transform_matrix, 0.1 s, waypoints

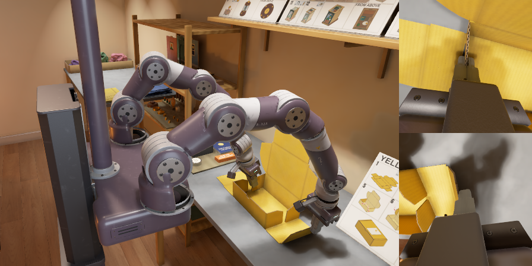R 544 -228 71, 10 17 -98, 5 -99 -16, 0. L 532 108 48, 40 8 -91, 8 -100 -6, 5. Base. Camera -145 -802 756, 39 83 -40, 91 -42 2
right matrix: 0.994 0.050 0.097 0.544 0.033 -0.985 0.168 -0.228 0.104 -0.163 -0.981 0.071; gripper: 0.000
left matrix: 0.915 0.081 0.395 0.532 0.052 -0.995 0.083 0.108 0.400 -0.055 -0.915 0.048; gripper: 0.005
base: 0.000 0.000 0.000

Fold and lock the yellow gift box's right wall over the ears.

right matrix: 0.994 0.053 0.092 0.541 0.035 -0.982 0.184 -0.161 0.100 -0.180 -0.979 0.121
left matrix: 0.921 0.058 0.385 0.531 0.027 -0.996 0.087 0.108 0.388 -0.070 -0.919 0.040; gripper: 0.000
base: 0.000 0.000 -0.001
